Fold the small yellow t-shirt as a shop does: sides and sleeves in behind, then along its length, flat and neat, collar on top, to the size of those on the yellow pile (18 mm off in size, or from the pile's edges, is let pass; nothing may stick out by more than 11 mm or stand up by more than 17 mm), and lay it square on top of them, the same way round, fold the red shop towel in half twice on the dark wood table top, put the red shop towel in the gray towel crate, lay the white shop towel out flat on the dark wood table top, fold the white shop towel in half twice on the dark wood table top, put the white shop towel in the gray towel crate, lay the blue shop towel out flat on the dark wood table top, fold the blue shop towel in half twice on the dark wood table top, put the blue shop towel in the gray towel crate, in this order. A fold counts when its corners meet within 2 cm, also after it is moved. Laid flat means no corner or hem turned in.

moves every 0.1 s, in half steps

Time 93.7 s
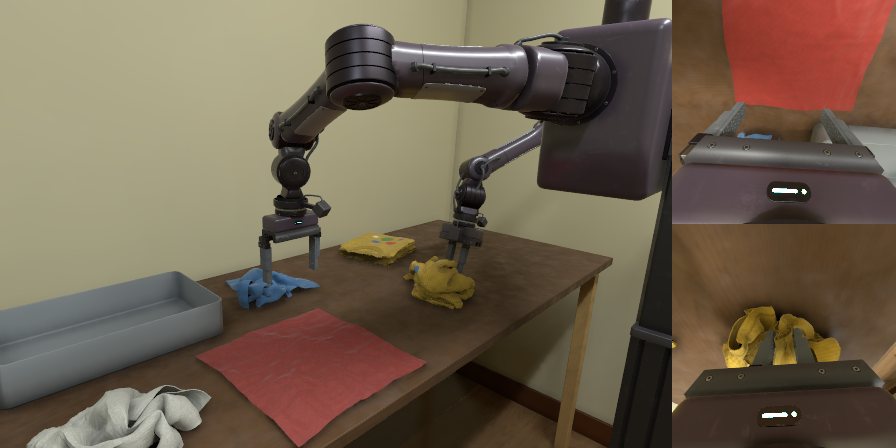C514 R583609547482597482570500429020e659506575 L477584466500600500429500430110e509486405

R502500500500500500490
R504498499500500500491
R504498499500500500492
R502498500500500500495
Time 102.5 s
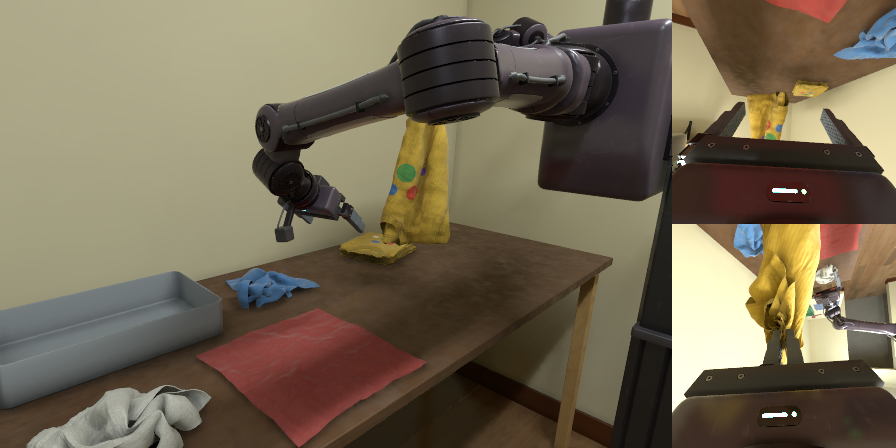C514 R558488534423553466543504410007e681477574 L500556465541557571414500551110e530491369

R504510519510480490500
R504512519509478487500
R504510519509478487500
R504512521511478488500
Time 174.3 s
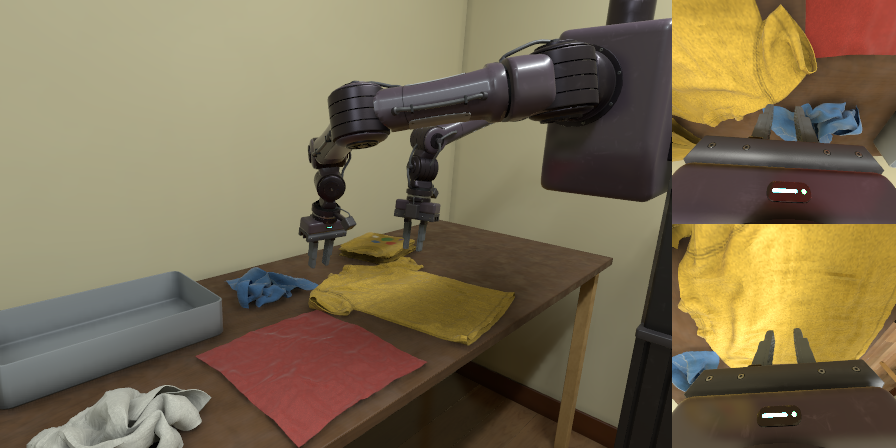C514 R551590533493599488588501452027e622491563 L489595513489598517418500443030e510502432

R526500458504466501500 L505496487498500500500
R527502456504466501500 L507498487496500499500
R525500454504464501500e483490491 L505496487496500499503
R524502452504464501500e478486486 L504496489
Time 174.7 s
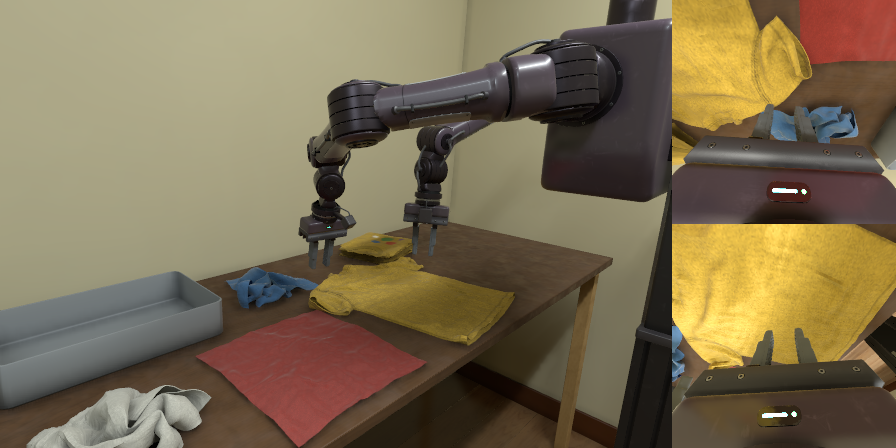C514 R557590523495599489597502477030e620489561 L489595510490598515418500443030e510502430

R522502449504466501500 L505496487498500498500
R520504447504466501500 L505496487
R521504445504464501500 L505498487498500498500
R521504443504464501500 L506498489496500499500
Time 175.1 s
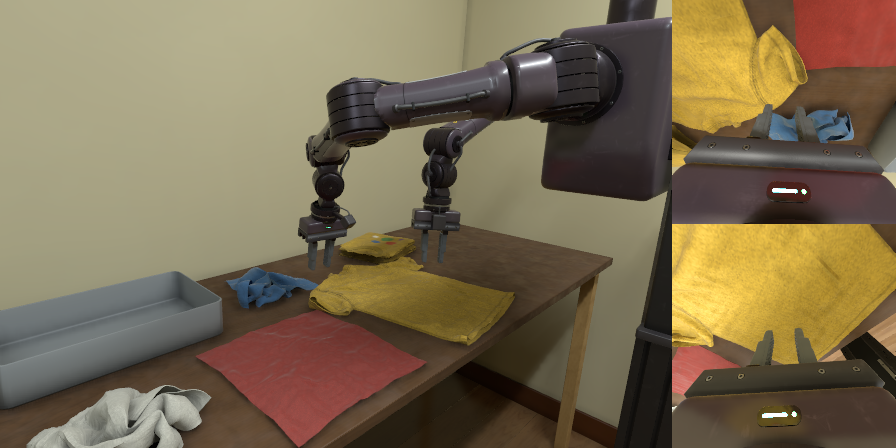C514 R561591512498600491600503504030e615487558 L489594507491599514418501443033e510501429

R519506443502466502500 L508496489496500499500
R520508441502466502500 L508496489
R520508441504464501500 L506496489498500498500
R518508438504464501500 L507498487496500497500
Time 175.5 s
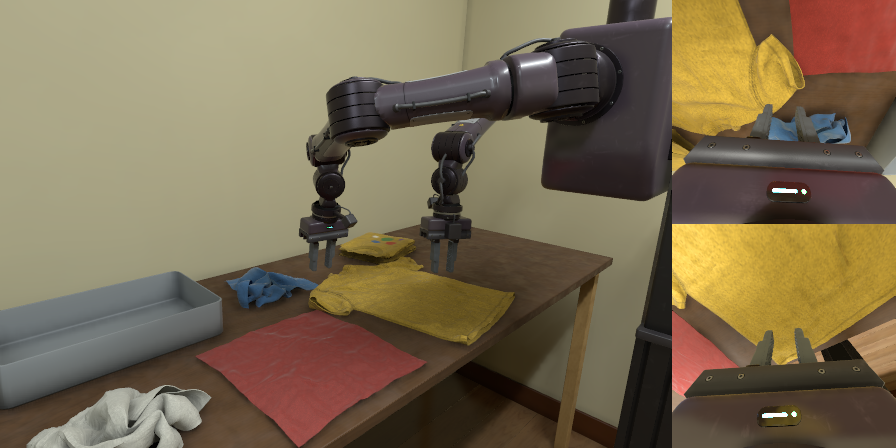C514 R564593499499600493595503531030e608488552 L491594505492599512418500443033e510501428

R516510436504466501500 L507498487496500497503
R515512434504466501500 L507498487
R515512434504464501500e461502448 L506496489498500500500
R515512432504464501500e466508445 L508496489498500500500
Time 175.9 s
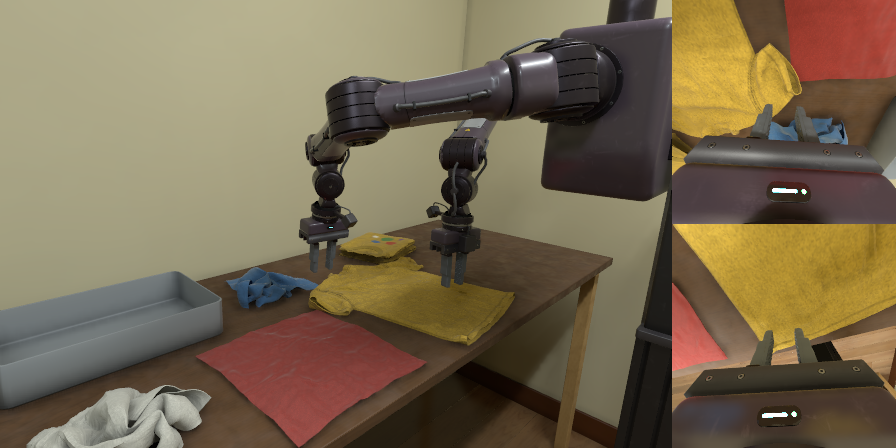C514 R567596484500600496583502555030e601489541 L491594502494599510418500443033e509501427

R514512438504468503500e476530457 L508496491498500500500
R510508461502480502500e494542487 L505498495
Re505540505 Le500494508
R504500499500498500503e510540510 L504498501
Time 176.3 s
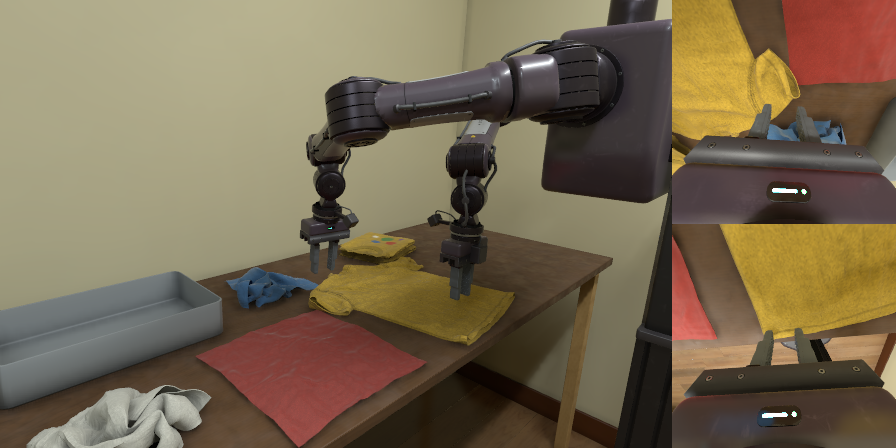C514 R569598475499600498573502568030e598496536 L492594501494599509418500443036e509500426

R508506477500488500500e500542488 L506496499498500500500
R512514447502476500500 L508500489
R511514441504474501500 L506498489498500498500
R509510453504478501503e487516463 L506498489
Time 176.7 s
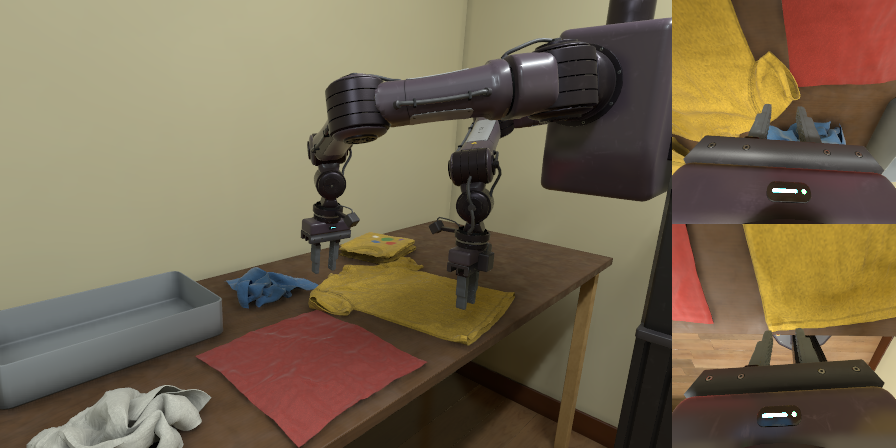C514 R570600467500600499563501578033e596502530 L493594500495600508418500443036e509500426

R507504475502486500500e496516481
hold
R504500503
hold
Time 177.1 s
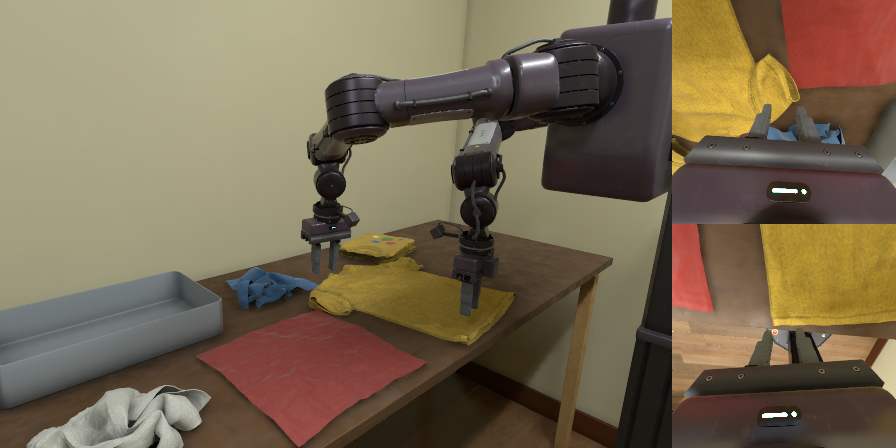C514 R571601464500600500558500581033e595504527 L493594499495600507418500443036e509500426

hold
hold
hold
R502498500
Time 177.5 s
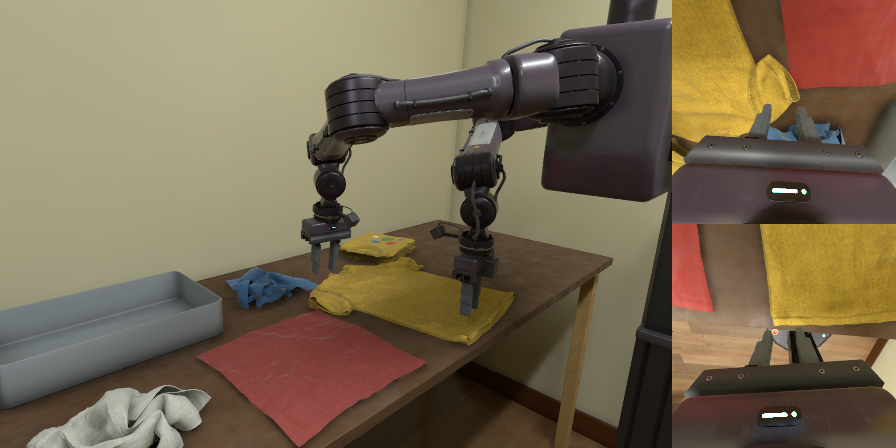C514 R571601464500600500558500581033e595504527 L493594499495600508418500443036e509500426

R502498502
hold
R502500502
R502500500
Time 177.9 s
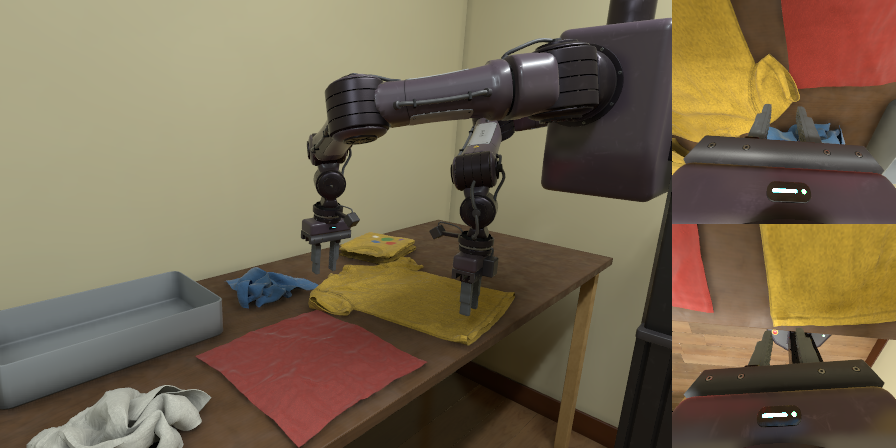C514 R571601464500600500558500581033e595504527 L493594499495600507418500443036e509500426

hold
hold
R502506500e502508502 L504506499e501510506
R502522500e502522502 L504522499e501524506
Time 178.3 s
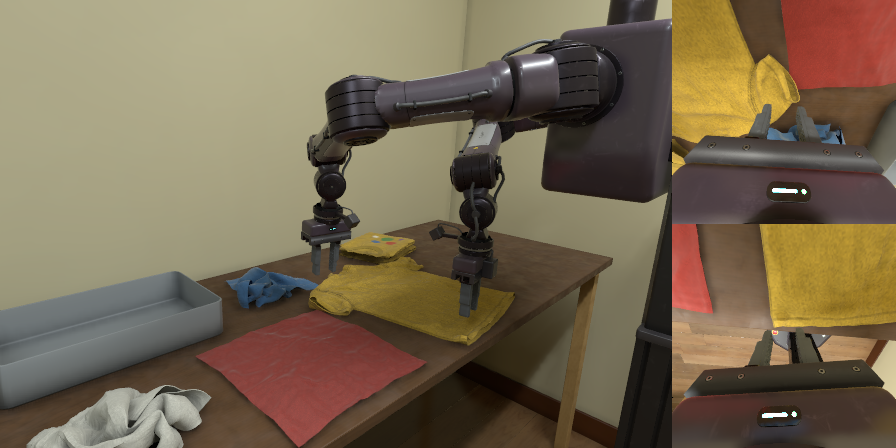C514 R570602464500600500558500581033e595505527 L493595499495600507418500443036e509500426

R504538501e500534500 L502536500e501536506
R502544498e500542500 L502544500e501542506
R502542500e500542500 L502542500e501544506
R504534501e500538502 L502532500e499540504
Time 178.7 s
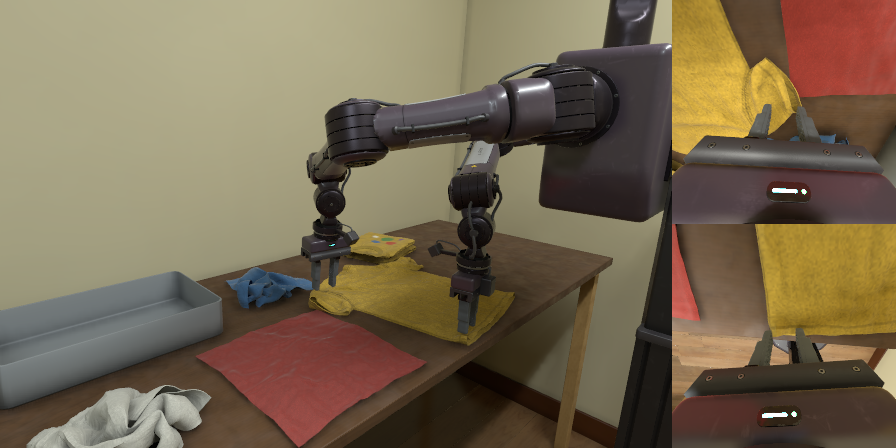C514 R571612464500600500558500581033e595514527 L493605499495600507418500443036e509509426

R504520501e499526504 L504516501e500528502
hold
hold
R502498498 L502498498
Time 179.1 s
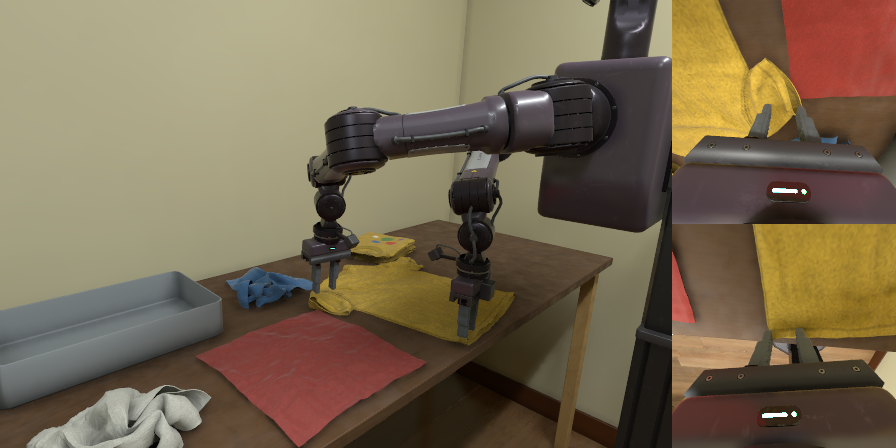C514 R571613464500600500558500581033e595517527 L493606499495600508418500443036e509512426

hold
hold
R502500498498500500500 L500500500502496502500
R501500496496500497497 L493498503505490505503
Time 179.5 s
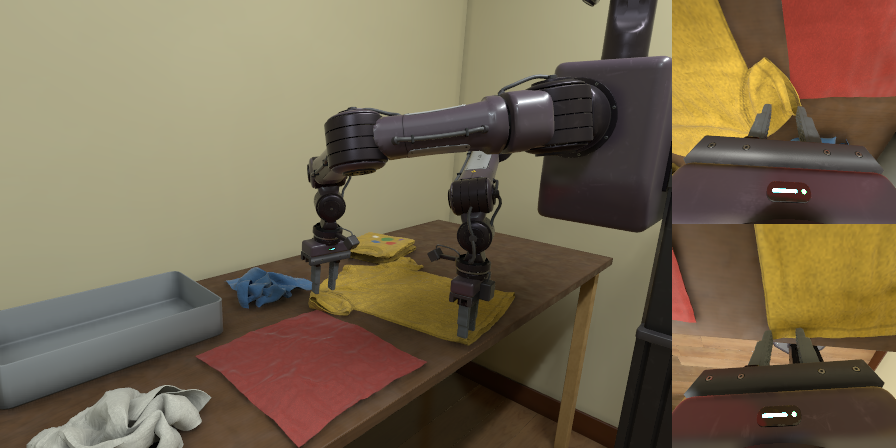C514 R570614464500600499558501581033e595517527 L492606499494599508419500442036e509512425

R499498496493500493500 L487498504509484508500
R497498493492500488500 L481502504512478512506
R498502491492500488500 L481504504511476514500
R500502492490500488500 L483504505513476515508
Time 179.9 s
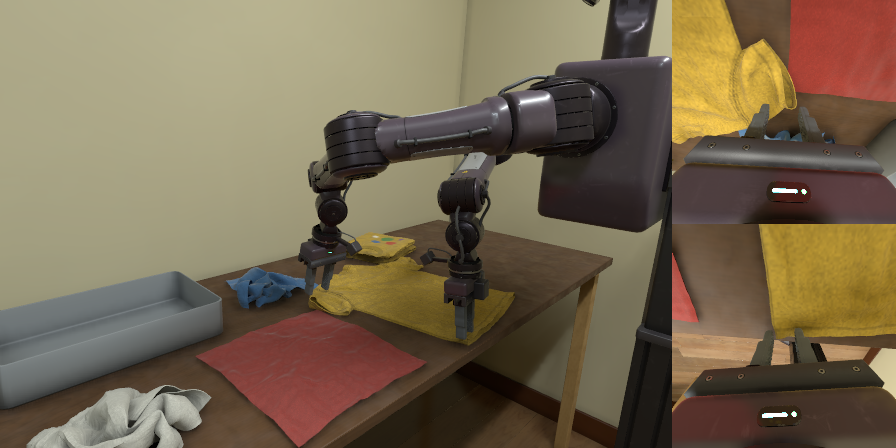C514 R569614462509599493558501581030e595518527 L488607500483597515429499429044e509513422

R501502494490500488500 L487504506513474515500
R503502496490500488500e503520496 L489506504513474515500
R505504497494500491500 L495510503510482510500
R504506499 L500516500505492505500
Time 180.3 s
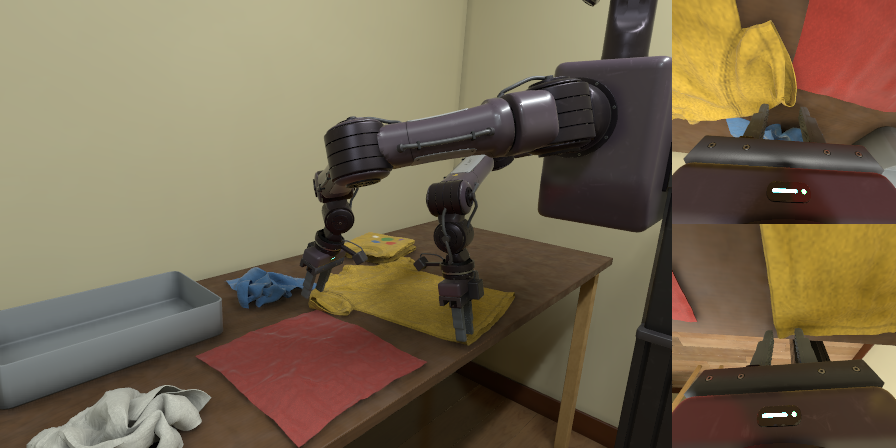C514 R570615461516598488558501581030e596521527 L486609501472594519442500419044e510516418

R502508500 L502524500
R502510500500500500500e503518494 L502532498
R502510498e507522497 L502530500
R504508501e505518497 L504524501
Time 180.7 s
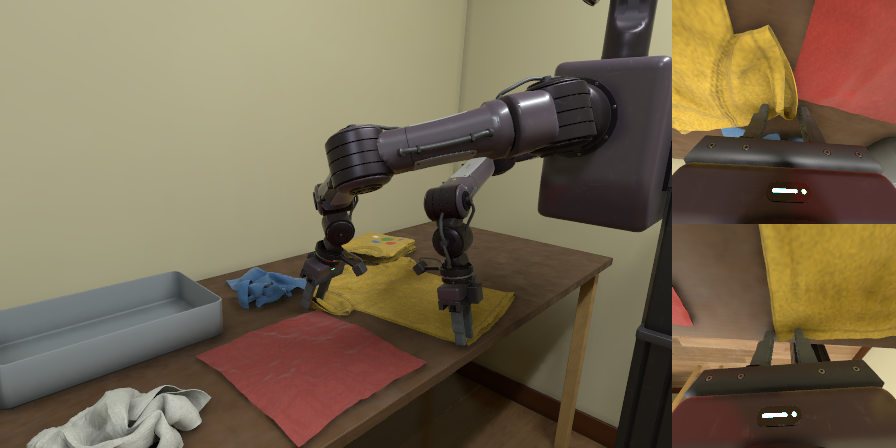C514 R569617461517598487558500581030e597524527 L486616501472594519442500419044e510518419

R504504501e504514499 L502512498
Re500504498 L502504498
hold
hold
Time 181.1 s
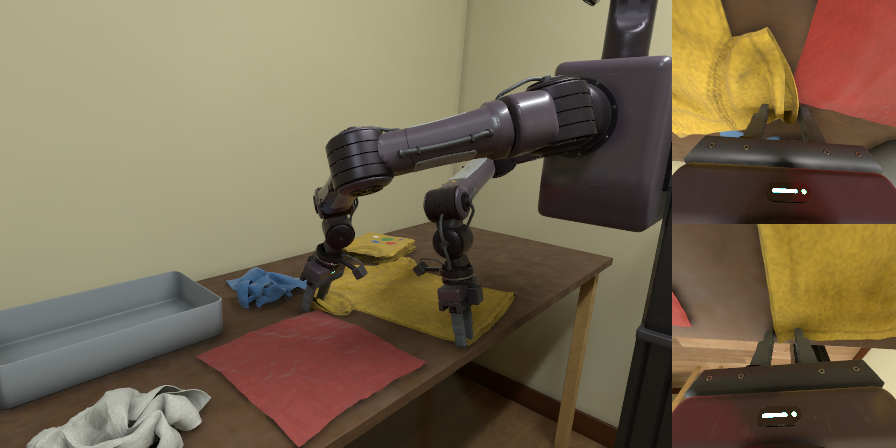C514 R570617461517598488558500581030e598525527 L486617501472594520442500419044e511519420

hold
R502500500
R502502498
R502504498
R504504499
R504504499
hold
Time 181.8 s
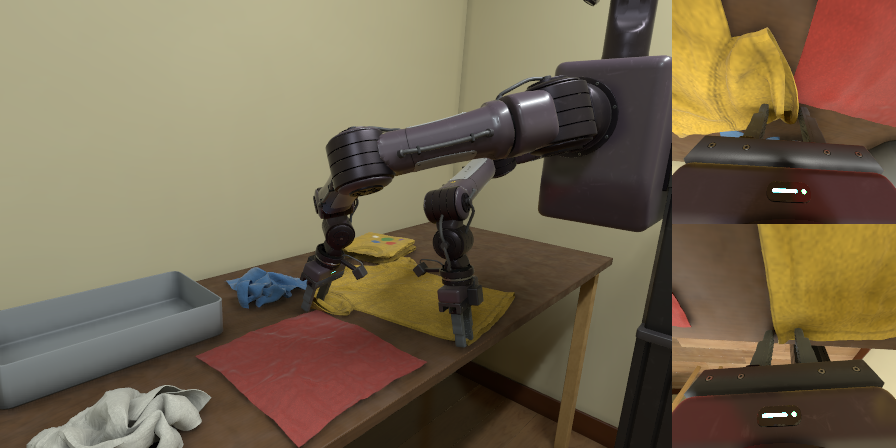C514 R570618461517598488558500581030e597526526 L486617501472594520442500419044e511519420

hold
R502504498500500500492 L502498498500500500489
hold
L502498500
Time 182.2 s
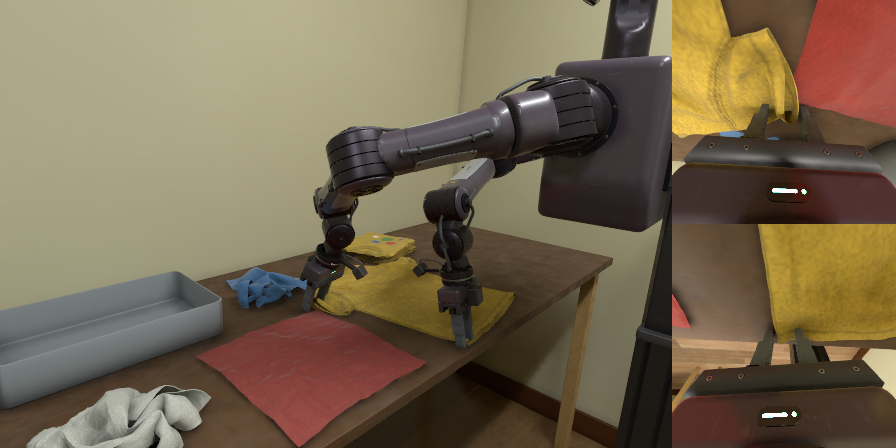C514 R569618461517598488558500581030e597525526 L486617501472594520442500419043e511519420

R504504501
hold
hold
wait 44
R502504500498500500490 L502498500500500500490
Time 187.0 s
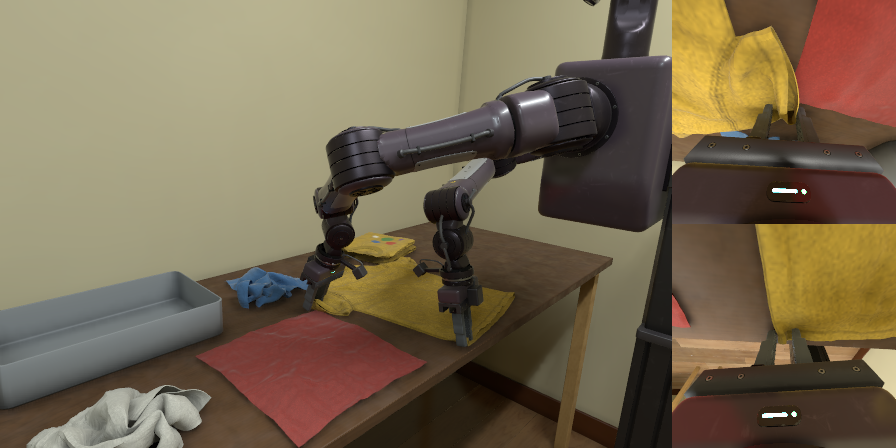C514 R570618461517598488558500581022e597526526 L486617501472594520442500419033e511519420

R504504501498500500490 L504498501
R506504503500502502490 L504498503500500500490
R507504505 L505500505500500500490
R509504508500500500500 L506498503500500500490
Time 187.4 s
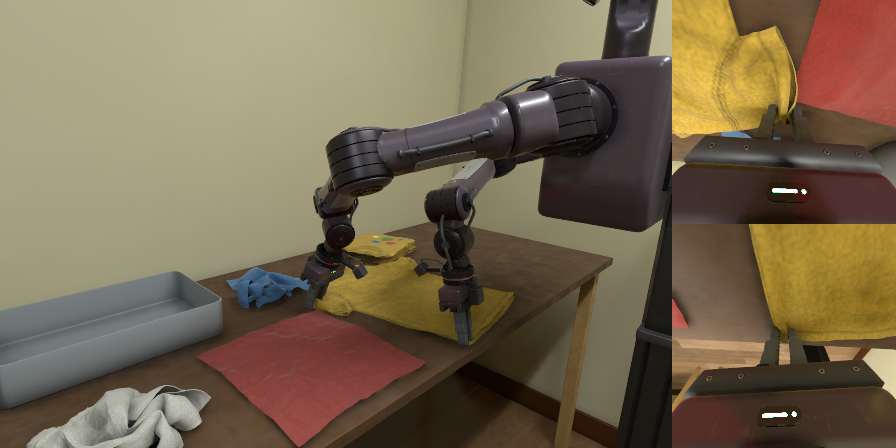C514 R570618462516598488559500581013e598526527 L486617502473594520442500419023e511519420

R507504505498500500494 L506498503500500502490
R509504508500500500494 L506498503500500502490
R509504508500500500494 L505500505500500500492
R509504508 L505498505500500500494
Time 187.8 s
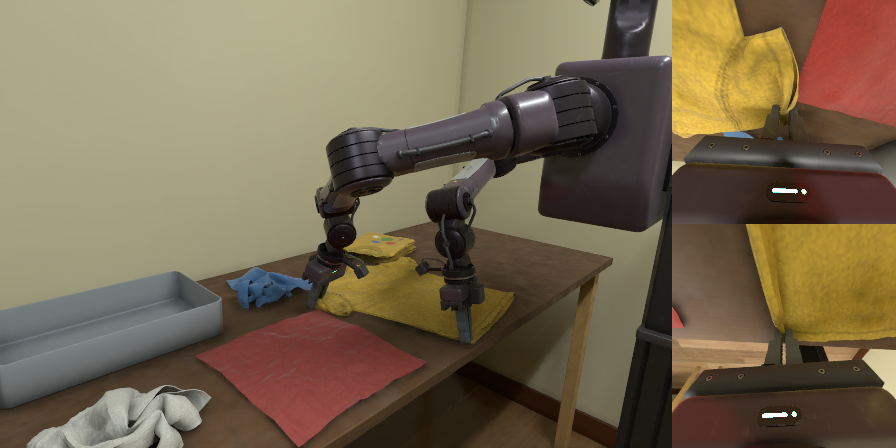C514 R571618463517598488559500581004e598526529 L487617503472594520442500419013e511519421

L504498503500500500494
R504504503
hold
hold
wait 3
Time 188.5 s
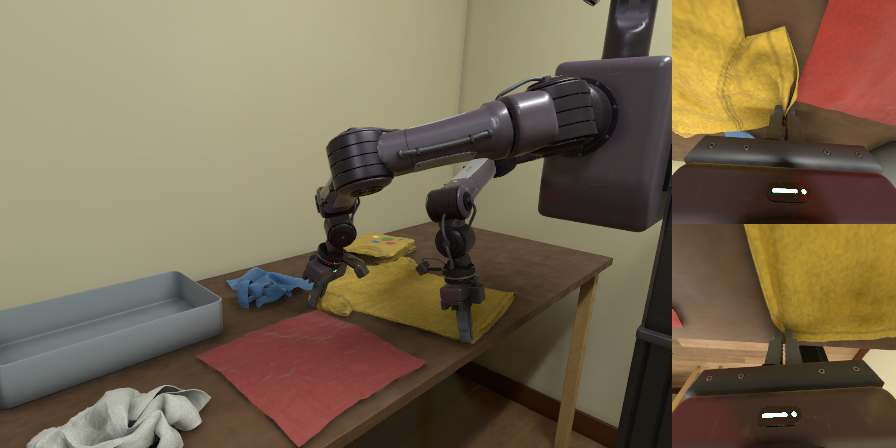C514 R571618463517598487559501581004e599526529 L487617503472594520442500419004e511519421

Le505516497
Le510534490
L504500499e513542486
Le514544489
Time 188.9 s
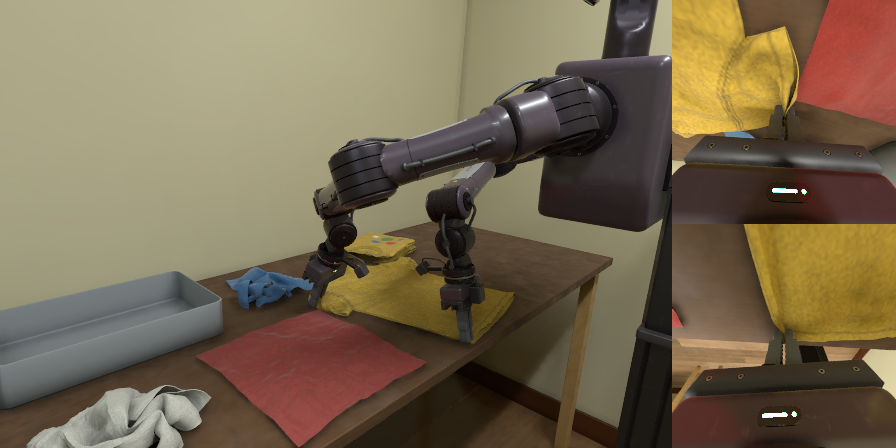C514 R571618463517598487559501581004e599526529 L487617503472594520442500419004e512525419

Le516544489
L502498500e520544492
Le522544494
Le521542496
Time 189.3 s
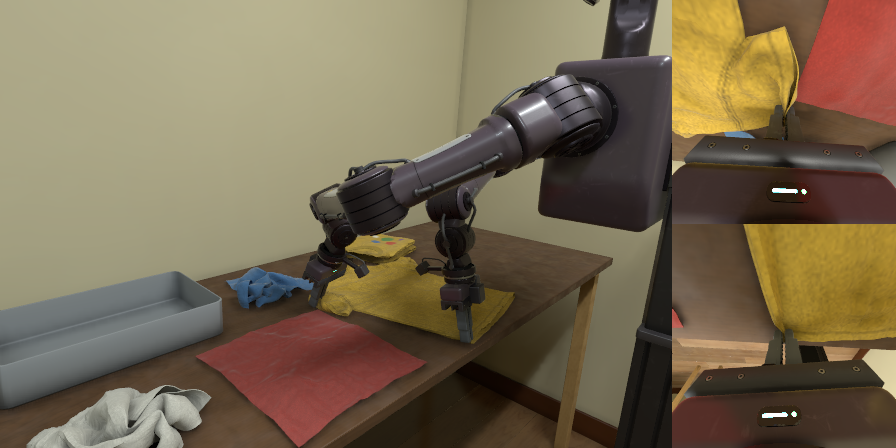C514 R571618463517598487559501581004e599526529 L487617503472594520442500419004e516534416

Le523542496
Le527544499
Le529544499
Le530544502
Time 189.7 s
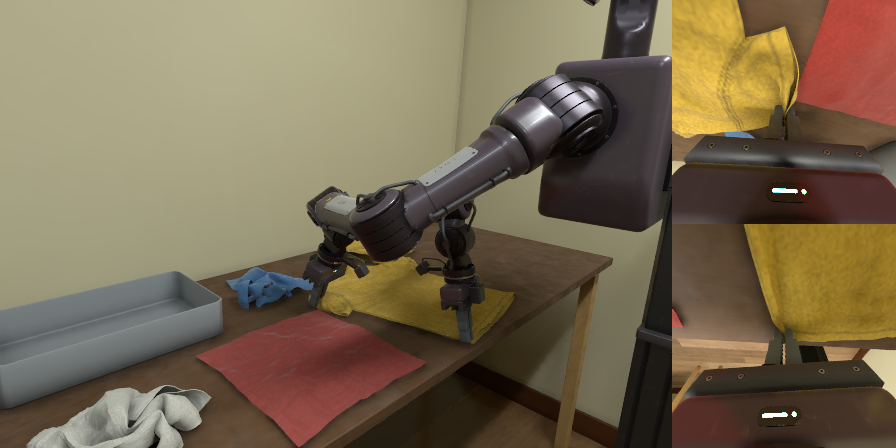C514 R571618463517598487559501581004e599526529 L487617503472594520442500419004e522544415

Le532544504
Le533542506
Le537542509
Le539542512
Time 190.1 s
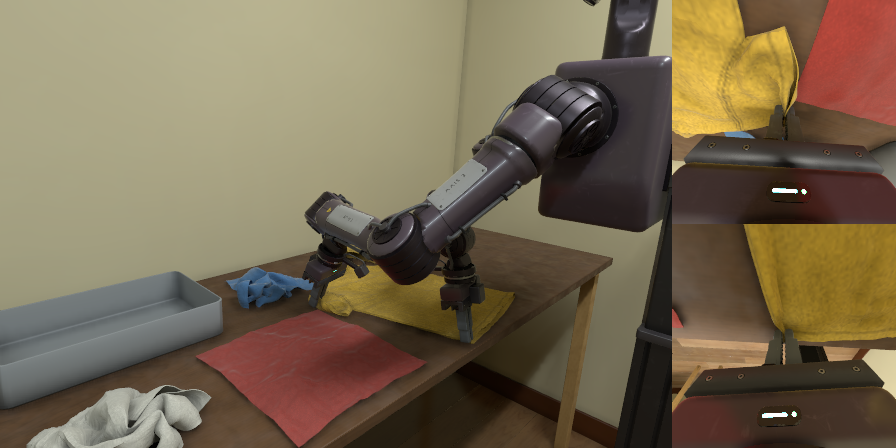C514 R571618463517598487559501581004e599526529 L487617503472594520442500419004e530553416

Le540540514
Le542536514
Le542534516
Le544532517
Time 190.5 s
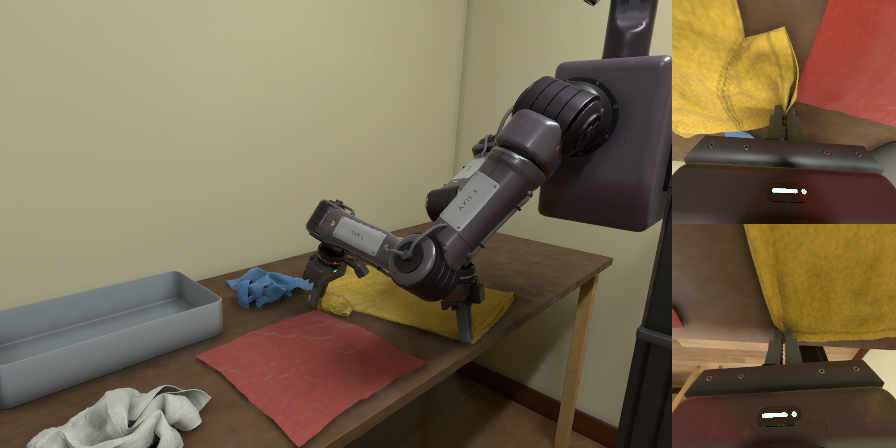C514 R571618463517598487559501581004e599526529 L487617503473594520442500419004e539562419

Le544530517
Le542526516
Le540524516
Le538520515
